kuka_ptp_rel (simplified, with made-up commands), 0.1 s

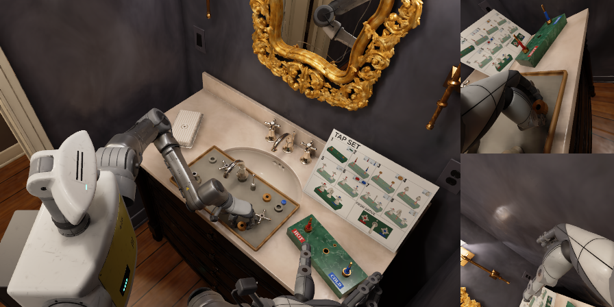R joints 60 33 -2 139 36 -101 122, 583 -145 688, 50 85 -13, 86 -51 -3, 104, tips 9 -10 133, 25 112 135, 7 113 135, -11 113 131. L joints 2 67 -53 127 -1 -57 79, 438 336 23, 0 0 -100, -100 -3 0, 29, tips 15 -27 134, 25 -72 135, 7 -72 136, -11 -44 71. Torso joints 920. Base. Camera 402 -435 1288, -1 67 -74, 100 0 -1

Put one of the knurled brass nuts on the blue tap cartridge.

L: GRIP(12.0)
L: SET_thumb({thumb_x 0.6, thumb_y -2.6, thumb_z -1.2})
L: SET_index({index_x -0.1, index_y 1.6, index_z -0.6})
L: SET_middle({middle_x -0.1, middle_y 1.4, middle_z -0.8})
